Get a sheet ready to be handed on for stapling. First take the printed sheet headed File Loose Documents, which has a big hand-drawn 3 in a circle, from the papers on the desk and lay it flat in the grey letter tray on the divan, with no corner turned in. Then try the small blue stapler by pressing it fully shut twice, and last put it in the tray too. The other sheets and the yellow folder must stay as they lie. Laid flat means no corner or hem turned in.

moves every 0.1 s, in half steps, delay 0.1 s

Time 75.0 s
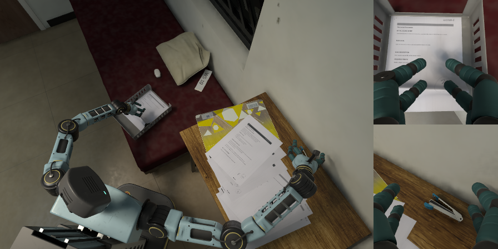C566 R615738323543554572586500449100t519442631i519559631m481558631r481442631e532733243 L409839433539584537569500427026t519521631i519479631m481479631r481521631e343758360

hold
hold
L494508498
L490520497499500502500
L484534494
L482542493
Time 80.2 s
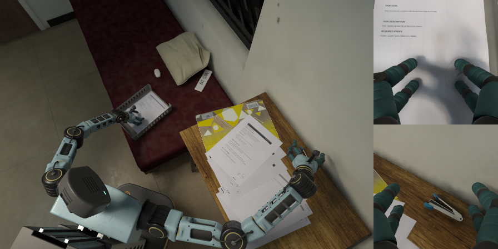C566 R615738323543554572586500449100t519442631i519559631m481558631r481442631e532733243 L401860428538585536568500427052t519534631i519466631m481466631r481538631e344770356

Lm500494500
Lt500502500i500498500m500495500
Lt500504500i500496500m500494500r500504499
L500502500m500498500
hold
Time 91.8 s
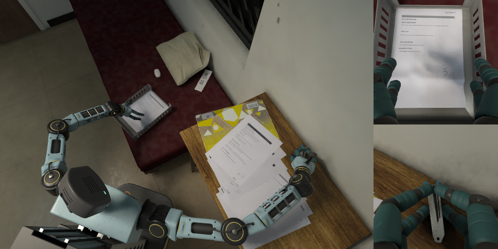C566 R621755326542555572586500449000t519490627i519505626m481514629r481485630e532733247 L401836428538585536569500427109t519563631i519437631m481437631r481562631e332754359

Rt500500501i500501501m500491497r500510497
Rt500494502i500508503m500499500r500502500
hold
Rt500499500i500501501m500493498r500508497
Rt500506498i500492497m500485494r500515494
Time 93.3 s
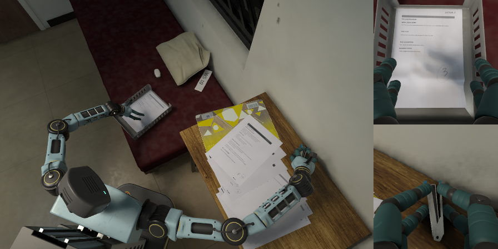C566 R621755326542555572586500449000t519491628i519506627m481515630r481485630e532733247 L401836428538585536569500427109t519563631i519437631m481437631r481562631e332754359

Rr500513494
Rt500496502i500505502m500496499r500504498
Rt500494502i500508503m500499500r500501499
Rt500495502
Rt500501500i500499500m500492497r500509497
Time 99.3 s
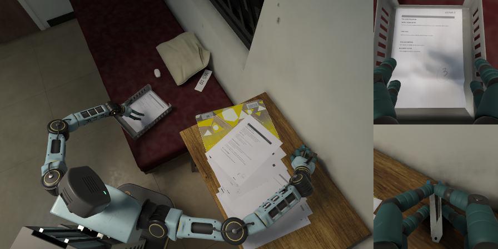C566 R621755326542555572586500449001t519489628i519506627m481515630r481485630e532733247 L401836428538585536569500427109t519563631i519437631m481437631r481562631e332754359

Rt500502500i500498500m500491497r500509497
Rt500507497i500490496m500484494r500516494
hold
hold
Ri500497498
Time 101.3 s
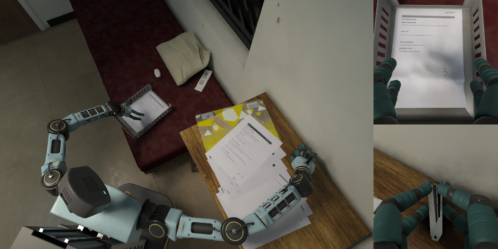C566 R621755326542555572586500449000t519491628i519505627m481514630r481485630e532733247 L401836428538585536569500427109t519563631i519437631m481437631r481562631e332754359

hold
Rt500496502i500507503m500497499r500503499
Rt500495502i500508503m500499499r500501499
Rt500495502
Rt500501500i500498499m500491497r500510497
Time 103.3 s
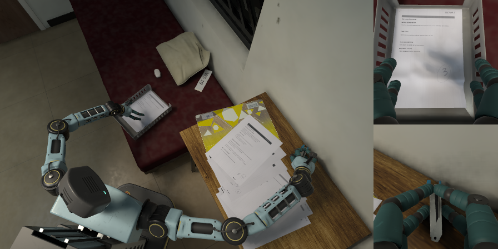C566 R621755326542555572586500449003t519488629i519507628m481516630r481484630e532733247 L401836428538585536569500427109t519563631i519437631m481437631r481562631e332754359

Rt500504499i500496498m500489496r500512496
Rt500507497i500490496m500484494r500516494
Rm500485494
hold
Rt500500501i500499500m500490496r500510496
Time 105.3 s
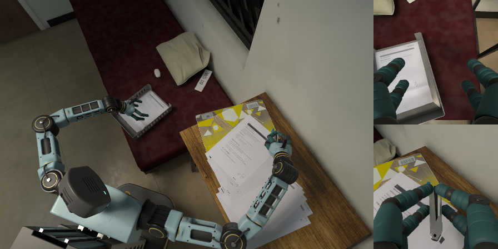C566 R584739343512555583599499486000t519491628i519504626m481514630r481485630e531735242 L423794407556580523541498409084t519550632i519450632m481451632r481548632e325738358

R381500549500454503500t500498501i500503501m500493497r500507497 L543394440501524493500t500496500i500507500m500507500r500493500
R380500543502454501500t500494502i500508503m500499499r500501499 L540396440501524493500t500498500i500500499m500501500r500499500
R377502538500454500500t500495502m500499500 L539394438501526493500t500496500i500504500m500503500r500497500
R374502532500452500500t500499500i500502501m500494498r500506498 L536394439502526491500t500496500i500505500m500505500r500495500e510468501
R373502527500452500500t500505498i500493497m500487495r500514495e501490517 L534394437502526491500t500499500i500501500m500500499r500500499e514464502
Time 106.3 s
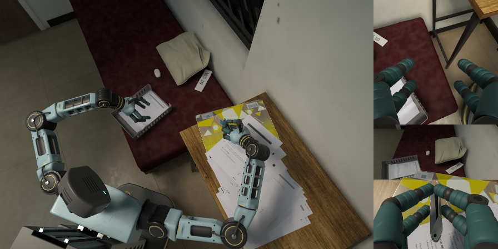C566 R532740357458555572586499551000t519491628i519504627m481514630r481485630e532730247 L439750380568574504506499400058t519538631i519463631m481463631r481536631e330725358

R377502488500448500500t500495502m500499500r500502500 L520418449501520493500t500501500i500499500m500498500r500502500
R379502482499448502500t500499501i500502501m500494498r500506498 L516432456502516494500t500502500
R385502479499450502500t500505498i500493497m500487495r500514495 L511448468501512496500
R394506476500456503500t500507497i500490496m500484494r500516494 L507468480i500499500
R413514479500462503500t500505498
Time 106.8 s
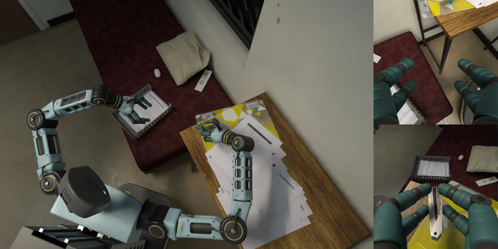C566 R506741354435555553563499578001t519490629i519507628m481515630r481485630e532726251 L443735371570571496494500400060t519538631i519463631m481462631r481537631e334721358

R443530486i500496498
R470538493t500498501i500503501m500493498r500507498
R488530495500496500500t500495502i500508503m500499500r500501500
R497516497500498500500i500507503m500498500r500502500
Rt500501500i500499500m500491497r500509497
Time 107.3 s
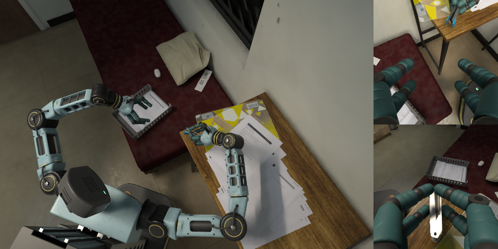C566 R497747351429555544552500585004t519488629i519508628m481516631r481484631e532727251 L444734370571571495493500400060t519538631i519462631m481462631r481537631e334721358

Rt500506497i500491496m500484493r500516493
hold
Rt500503499i500494497m500486494r500514494
Rt500501500i500499499m500489496r500511496
Rt500494503i500508503m500499500r500501500
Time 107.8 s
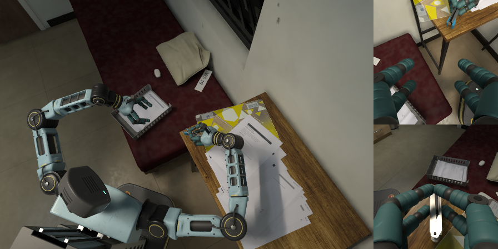C566 R497747351428555543552500586000t519491628i519504627m481514630r481486630e532727252 L444734370571571495493500400060t519538631i519462631m481462631r481537631e334721358

hold
Rt500496501i500506502m500498499r500503499
Rt500503499i500497499m500489496r500511496
Rt500507497i500490496m500484494r500516494
hold
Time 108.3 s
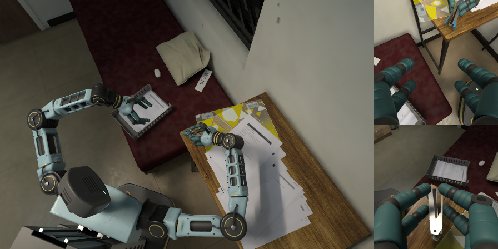C566 R497747351428555543552500586005t519488629i519509629m481516631r481484631e532727252 L444734370571571495493500400060t519538631i519462631m481462631r481537631e334721358

Rm500486494r500514494
Rt500501500i500497499m500488495r500512495
Rt500495502i500507503m500498499r500502499
Rt500494502i500508503m500499499r500501499
Rt500496501i500506502m500498499r500502499
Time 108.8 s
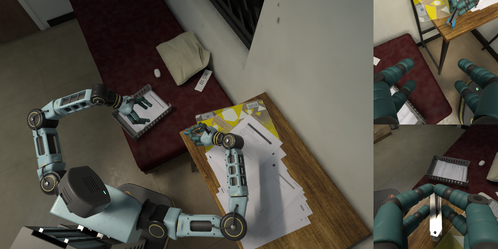C566 R497747351428555543552500586001t519489629i519507628m481516630r481484631e532727252 L444734370571571495493500400060t519538631i519462631m481462631r481537631e334721358

Rt500502499i500497498m500490496r500510496
Rt500507497i500490495m500484494r500516494
hold
Ri500494498
Rt500501499i500498499m500488495r500512495
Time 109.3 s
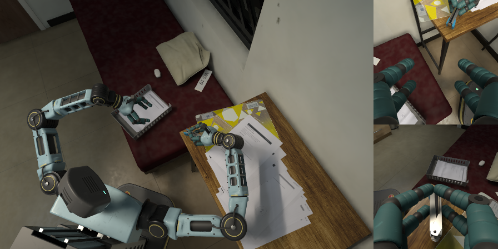C566 R497747351428555543552500586000t519491628i519504626m481514630r481486630e532727252 L444734370571571495493500400060t519538631i519462631m481462631r481537631e334721358

Rt500495502i500508503m500498499r500502499
Rm500499500r500501500
Rm500498499r500502499
Rt500502499i500497499m500490496r500510496
Rt500507498i500490496m500484494r500516494
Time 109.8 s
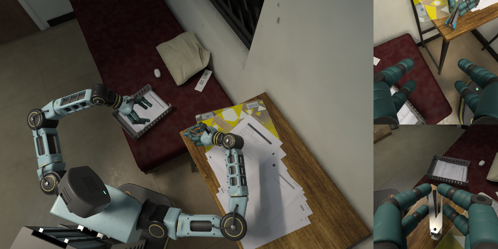C566 R497747351428555543552500586008t519487629i519511629m481517631r481483631e532727252 L444734370571571495493500400060t519538631i519462631m481462631r481537631e334721358

hold
Rt500504499
Rt500501499i500498499m500488495r500512495
Rt500495502i500507503m500498500r500502500
Rt500494502i500508503m500499500r500501500
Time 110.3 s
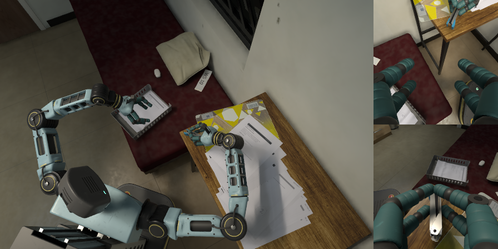C566 R497747351428555543552500586000t519491628i519505627m481514630r481486630e532727252 L444734370571571495493500400060t519538631i519462631m481462631r481537631e334721358

Ri500506502m500498499r500502499
Rt500502499i500497499m500490496r500510496
Rt500507497i500490496m500484494r500516494
hold
Ri500494497
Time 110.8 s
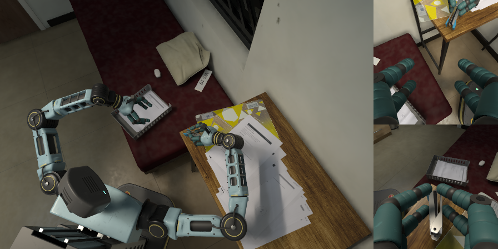C566 R497747351428555543552500586000t519491628i519505627m481514630r481485630e532727252 L444734370571571495493500400060t519538631i519462631m481462631r481537631e334721358

Rt500499500i500501500m500491496r500509496
Rt500494502i500508503m500499499r500501499
hold
Rt500498501i500503501m500495498r500506498
Rt500505499i500494498m500487496r500513496
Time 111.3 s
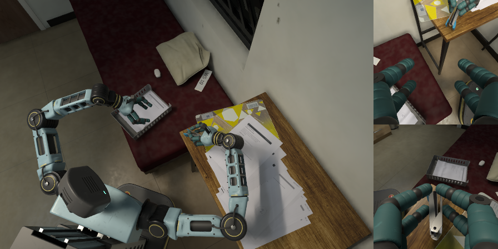C566 R497747351428555543552500586008t519486629i519510629m481517630r481483630e532727252 L444734370571571495493500400060t519538631i519462631m481462631r481537631e334721358

Rt500507497i500490495m500484494r500516494
Rt500506498i500492496m500485494
Rt500503499i500496498
Rt500499501i500502501m500492497r500508497
Rt500494502i500508503m500499499r500501499
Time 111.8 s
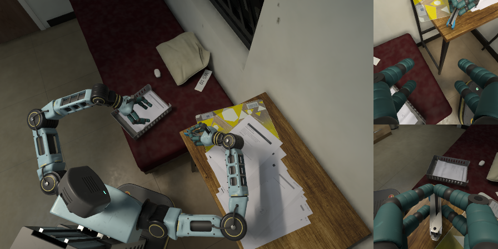C566 R497747351428555543552500586000t519491628i519504626m481514630r481486630e532727252 L444734370571571495493500400060t519538631i519462631m481462631r481537631e334721358

Rm500499500r500501500
Rt500499500i500500501m500492497r500509497
Rt500506497i500491496m500485494r500516494
hold
Ri500493497
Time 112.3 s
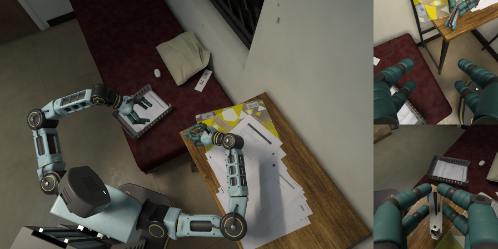C566 R497747351428555543552500586000t519490628i519505627m481515630r481485630e532727252 L444734370571571495493500400060t519538631i519462631m481462631r481537631e334721358

Rt500502500i500497499
Rt500496502i500507503m500497499r500503499
Rt500495503i500508503m500498500r500501500
Rt500495502
Rt500501499i500498499m500490497r500509497
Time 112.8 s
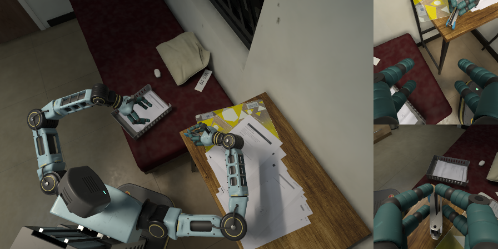C566 R497747351428555543552500586006t519487630i519509629m481517631r481483631e532727252 L444734370571571495493500400060t519538631i519462631m481462631r481537631e334721358

Rt500507497i500490496m500484494r500516494
hold
Rm500486494
Rt500502499i500497498
Rt500495502i500506503m500497499r500503499
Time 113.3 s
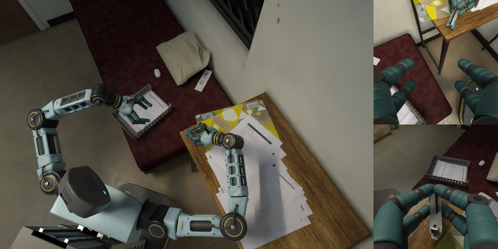C566 R497747351428555543552500586000t519491628i519504627m481514630r481486630e532727252 L444734370571571495493500400060t519538631i519462631m481462631r481537631e334721358

R496502499t500494502i500508503m500499499r500501499
R494512500
R492522501t500501500i500500499m500492497r500508497
R490528502t500506498i500491496m500485494r500515494
R490530502t500507497i500490495m500484494r500516494
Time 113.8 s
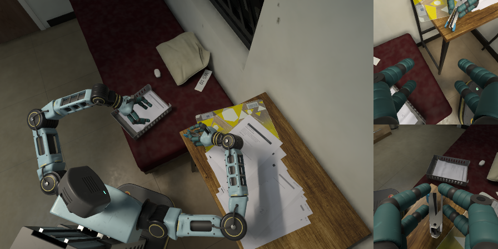C566 R496749352428555543552500586007t519487630i519510629m481516630r481484630e532727252 L444734370571571495493500400060t519538631i519462631m481462631r481537631e334721358

R494526500t500505498i500493497
R497522500t500502499m500487495r500513495
R498516499t500497501i500504502m500495498r500505498
R498512499t500494503i500508504m500499500r500501500
Rt500495502
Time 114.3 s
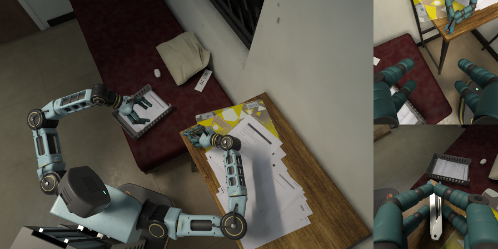C566 R496755352428555543552500586000t519490628i519506627m481515630r481485630e532728252 L444734370571571495493500400060t519538631i519462631m481462631r481537631e334721358

Rt500501500i500501500m500492497r500508497
Rt500506497i500492496m500485494r500515494
Rt500507497i500490495
Rt500504498
Ri500496498
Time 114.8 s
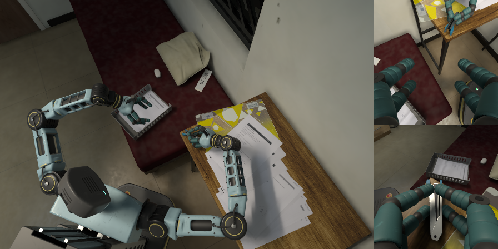C566 R496755352428555543552500586000t519491628i519505627m481514630r481486630e532728252 L444734370571571495493500400060t519538631i519462631m481462631r481537631e334721358

Rt500497501i500504502m500495498r500505498
Rt500494502i500508503m500499500r500501500
R498500499
Rt500500501i500501500m500492497r500507497
Rt500506498i500492496m500485494r500514494
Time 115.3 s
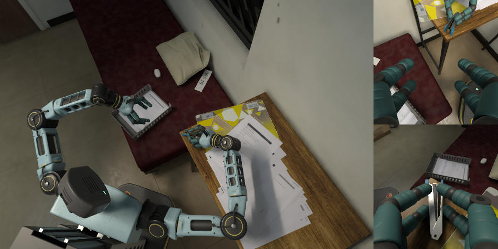C566 R496755352428555543552500586007t519487629i519510629m481517631r481483631e532728252 L444734370571571495493500400060t519538631i519462631m481462631r481537631e334721358

Rt500507497i500490496r500515494
hold
Rt500502499i500496499
Rt500497501i500504502m500495498r500505498
Rt500494502i500507503m500498499r500502499
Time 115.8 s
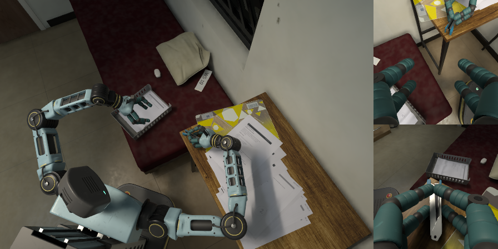C566 R496755352428555543552500586000t519491628i519504627m481514630r481486630e532728252 L444734370571571495493500400060t519538631i519462631m481462631r481537631e334721358

Rt500487503i500515504m500506501r500494501
Rt500480502i500524503m500515501r500485501
Rt500480501i500525502m500518501r500482501
Ri500518501m500517501
Rt500493500m500514500
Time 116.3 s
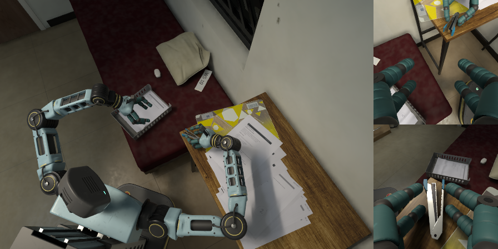C566 R496755352428555543552500586038t519472631i519525631m481525631r481473631e532728252 L444734370571571495493500400060t519538631i519462631m481462631r481537631e334721358

Rm500511499
hold
hold
Rm500497500
Rm500495501
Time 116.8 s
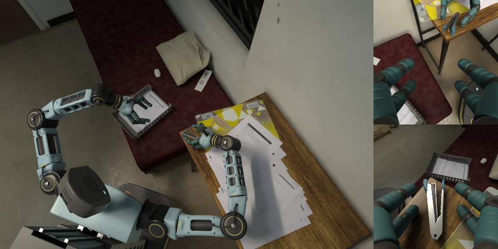C566 R496755352428555543552500586054t519465631i519535631m481541630r481466631e532728252 L444734370571571495493500400060t519538631i519462631m481462631r481537631e334721358

Rr500499500
hold
Rm500498500
Rm500498500
R497498500497500495500
R494498500493498486500i500499500m500499500r500501500
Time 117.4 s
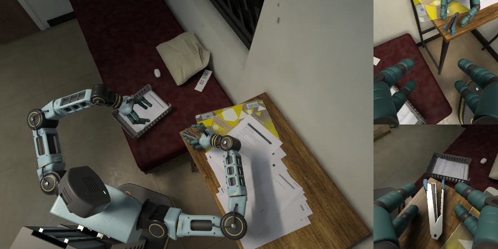C566 R496755352428555543552500586054t519465631i519535631m481536631r481465631e532728252 L444734370571571495493500400060t519538631i519462631m481462631r481537631e334721358

R492498504488498477500i500500499m500498500e496478523
R488498505483498470500i500499500m500499500
R486498507479500466500t500501500m500498500
R486498507478500464500m500499500
R486498507478500461500
